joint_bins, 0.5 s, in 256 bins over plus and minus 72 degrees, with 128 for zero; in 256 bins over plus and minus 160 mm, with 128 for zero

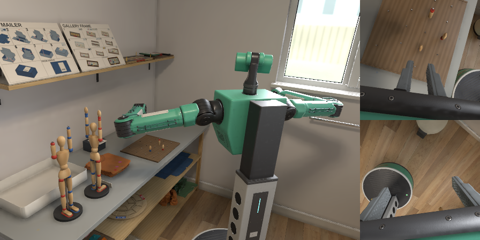R joints 23 86 -21 123 -92 94 -146, 420 -457 280, 0 0 -100, 0 -100 0, 110. L joints 30 76 -36 106 84 -59 -13, 568 449 203, 40 -28 -87, -57 -82 0, 24. Torso joints 700. Base. Camera -1159 783 927, 89 -30 -34, -30 -95 6

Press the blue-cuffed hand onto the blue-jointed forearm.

128 128 128 128 128 127 128 255 133 106 117 108 117 124 111 55 129 128 128 128
